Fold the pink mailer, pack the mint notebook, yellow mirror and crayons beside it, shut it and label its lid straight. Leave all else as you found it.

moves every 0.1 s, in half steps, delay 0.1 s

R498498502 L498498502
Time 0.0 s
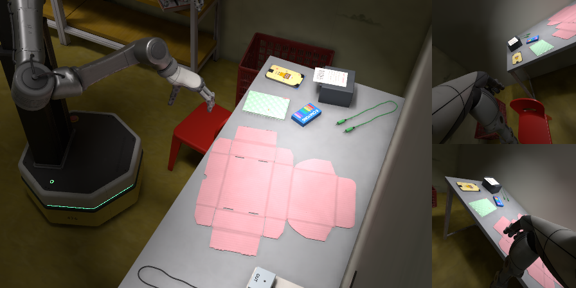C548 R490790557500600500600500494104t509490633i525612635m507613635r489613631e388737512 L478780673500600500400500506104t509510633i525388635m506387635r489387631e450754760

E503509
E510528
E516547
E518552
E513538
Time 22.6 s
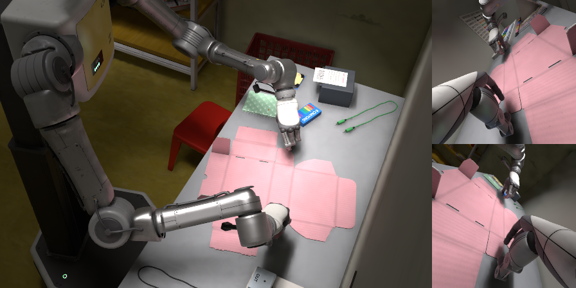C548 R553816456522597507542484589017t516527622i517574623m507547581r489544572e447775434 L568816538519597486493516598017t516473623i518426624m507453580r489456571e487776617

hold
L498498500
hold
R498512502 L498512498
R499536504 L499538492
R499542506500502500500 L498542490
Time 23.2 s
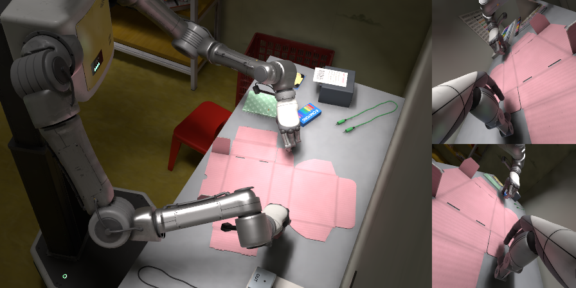C548 R553820456522597507542484589017t516527622i517574623m507547581r489544572e447776435 L568820537518597486493516598017t516473623i518426624m507453580r489456571e486776616

R501524508 L499522492
R500506512 L497504492
R502504520 L495502485
R502504520 L495502483t500499500
R502504514500500500500 L496502489
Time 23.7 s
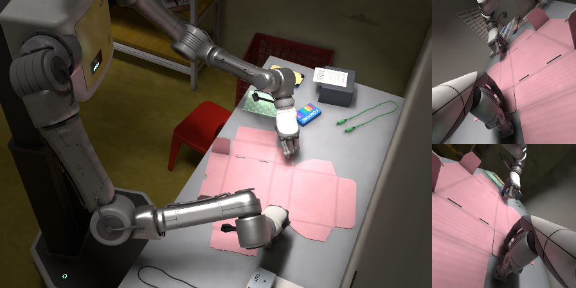C548 R554822459522597506543484589019t516526621i517574623m507547581r489544572e448777437 L568822534519597486493515599019t516475622i518426624m507453580r489456571e487777613

Rt500502501 L497502492
R499504506t501504501 Lt501496500
Lt501495500
Rt501506501 Lt501494500
Lt501493500
R499502504504500499500t501507501 L497500496496500501500t501492500
R499498504509500496500t501507501 L498496498490500500500
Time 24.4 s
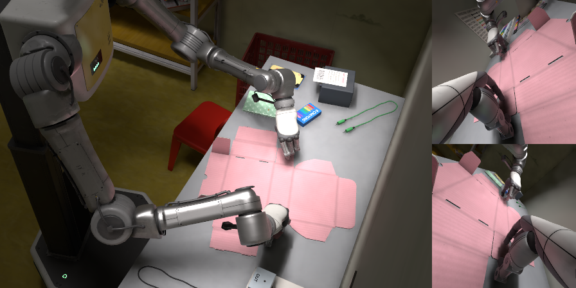C548 R554822459522597506543484589020t515525623i517574623m507547581r489544572e448777437 L568822534519597486493516598020t515476623i518426624m507453580r489456571e487777613

R498496502511500494500t501508501 L498494498490500500500t502491499
Rt501509500
L497496496t502490498
Rt502509498
Lt502489498
R499496506509500496500 L495492497490500500500t502489497
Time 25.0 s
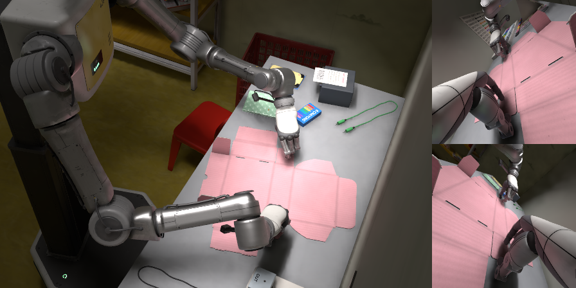C548 R554821459525596510543480588018t515526624i517574623m507547581r489544572e447777436 L568821534519597482493519598019t515475623i518426624m507453580r489456571e486777614

R497488505523500490500t502509498 L496484499473500499500t502489497
R496484503525500490500t502510497 L496482499471500497500t502488497
R497490505515500493500t502512496 Lt502488497
hold
Rt502512496 Lt503487496
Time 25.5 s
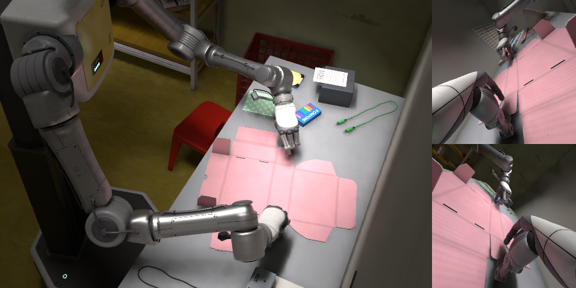C548 R553819459530593522541467585019t515525623i517574623m507547581r489544572e445778436 L568819534520593469493533594019t515475623i518426624m507453580r489456571e483779617

Rt502513496
R500484512504500497500 L497486492496500501500t503486496
R501464516508500497500t503514497 L496466487492500499500e501502492
R503452526508500497500 L492452477492500499500e502502487
R505450538e511502514 L489448463
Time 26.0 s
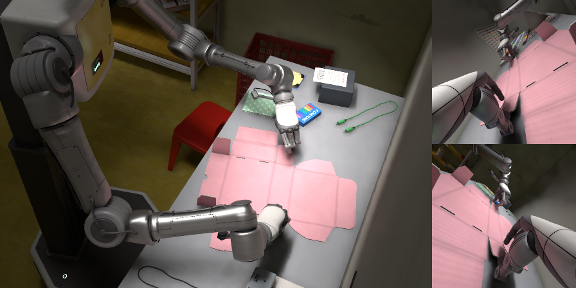C548 R554815460531592524541464584015t516529621i517574623m507547581r489544572e444778436 L568815533520592466493536593014t517469620i518426624m507453580r489456571e483779616

R507458552 L489456451t501492499
R511470561t501505500 L488468441t501497501
R512480567t500500501 L487480437t500502502
R510490567t499497502 L484490436t499504502
R508504566t499495501 L485504438t499505502
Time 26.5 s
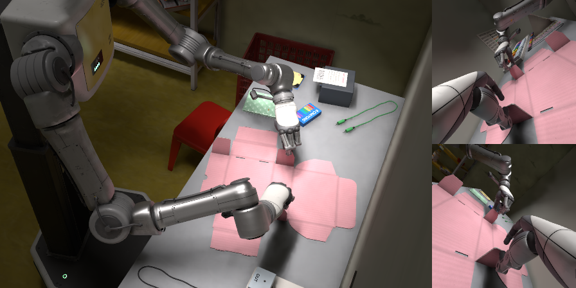C548 R557807474531591526541463583007t518537620i517574623m507547581r489544572e447780442 L565807519520592465493537593008t517464621i518426624m507453580r489456571e485779608

R509518559t499495501 L486518444t499505501
R506528548t499495501 L488528455t499505501
R504534532t499496501 L491534471t499505501
R501536516t499496501 L496536487e508496497
R499538504t499497501 L498538498t500503500e512494508
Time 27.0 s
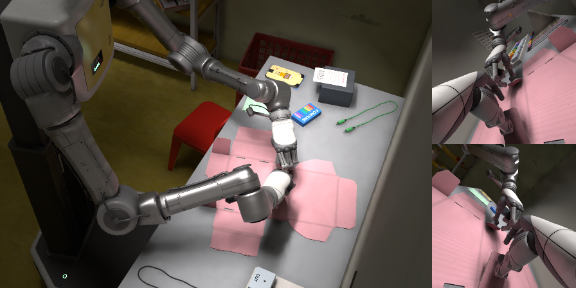C548 R559813486531591526541462583014t516530622i517574623m507547581r489544572e449782448 L563813507520592465493537593015t516471622i518426624m507453580r489456571e485780601

R498518500t500497500 L499520504e508494509
R496484499 L499484504t500502500
R496458499t500498500 L498458502
R496452499 L496450503
R493442495 L494442511
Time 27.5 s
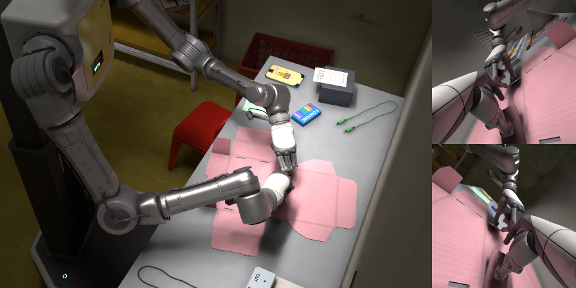C548 R558812486532591526541462583018t516526622i517574623m507547581r489544572e448782447 L563812508520592465493537593018t516474622i518426624m507453580r489456571e486779604

R484428489498500502500t500501500e505490483 L490428526t500499500
R472434491493498507500e505490481 L484436548504494499500
R462460505484496513500 L476466573509488496500
R456484516477494518500t500501500 L472492592513484496500t500499500
R455494520474492523500 L471504599514482498500e451520555
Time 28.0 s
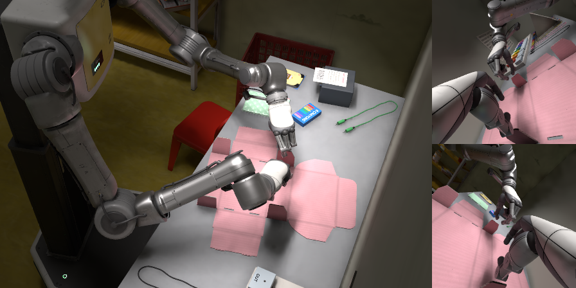C548 R552799484526595519541472587017t516527622i517574623m507547581r489544572e448780443 L559799520524593471488533594017t516473622i518426624m507453580r489456571e481780616

R455498520474492525500 L471510599514482498500e446518552
R455500520474494525500 L473514598516482497500
R453500521474494523500 L472524594516482497500
R453500523474494523500 L473540586514482498500
R459512520477494520500 L477554577514484498500
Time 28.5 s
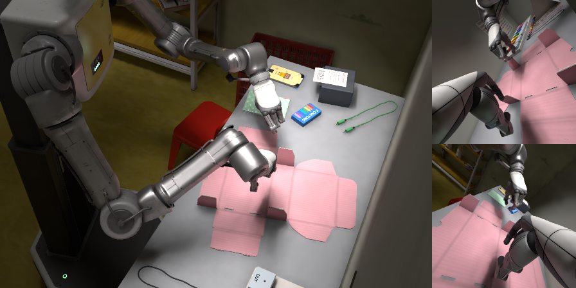C548 R539799489505600496539502592017t516527622i517574623m507547581r489544572e453776441 L553803546530594487473522594017t516472622i518426624m507453580r489456571e466784630

R468532514481494518500 L482562568511486496500
R479552508488496512500 L487554551508488497500
R489572504 L491532528
R494568501 L496512511504498499500
R498542500500500500500 L496502503
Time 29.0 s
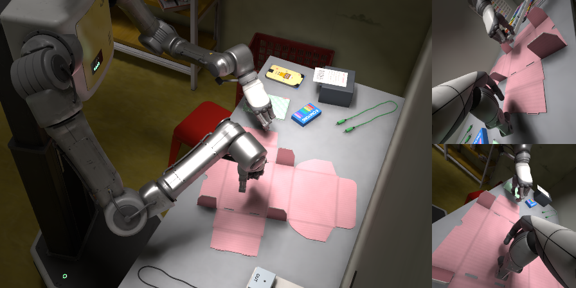C548 R533812491493599484535517592017t516527622i517574623m507547581r489544572e452778443 L549815559533594496465516592017t516472622i518426624m507453580r489456571e456786634

R498518500
hold
hold
hold
hold
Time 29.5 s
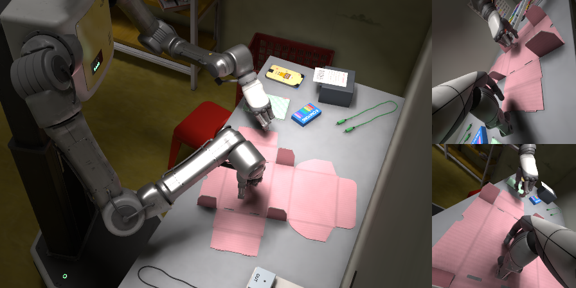C548 R533816491494598484535517592017t516527622i517574623m507547581r489544572e451779444 L549816559533594497465515592017t516472622i518426624m507453580r489456571e456786634

hold
hold
R498498498
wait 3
R500518498 L499526496
R502538498e496510513 L499548492e490512479
R502544498 L499538492
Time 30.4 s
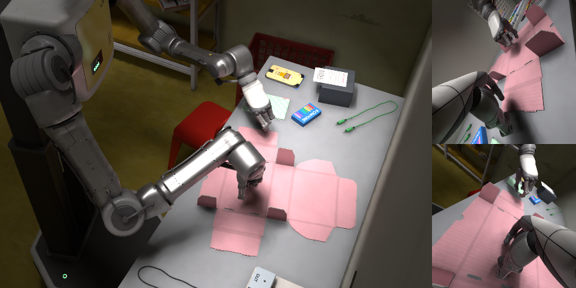C548 R533819491493598484535517592017t516527622i517574623m507547581r489544572e451779445 L549819559533594497465515592017t516472622i518426624m507453580r489456571e455788632

R500534498 L498512490
R498522498 L495502485
R495518495i499503504 L495502481
Ri499505505 L497502482
Ri498506505 L498502488
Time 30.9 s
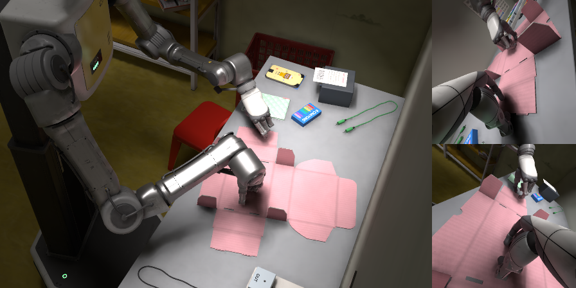C548 R534823491494599485535516592015t516527622i518570620m507547581r489544572e450780446 L549822556533594497465515592017t516473622i518426624m507453580r489456571e455789629

Ri498507506
Ri498508506
Ri498509507 Lt501496500
Ri498510507 L497502494498498500500
Ri498511507 Lt501495500
Ri497513507
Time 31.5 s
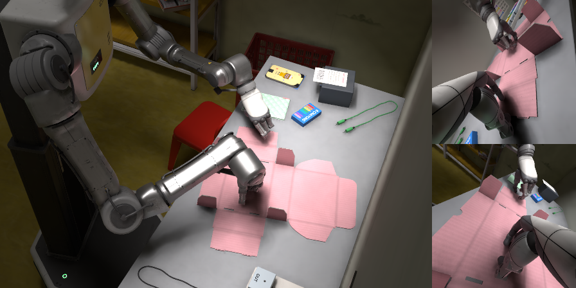C548 R534822491494599485535516592015t516528622i518570621m507547581r489544572e450780446 L549822556533594497464515592019t515475622i518426624m507453580r489456571e455789629

Lt501494500
Ri497514507 L497498496494500499500
Ri497515507 L497494496489500498500t501493500
Ri497516507 L497494496491500497500t501493499
Ri497517507
Lt502492498
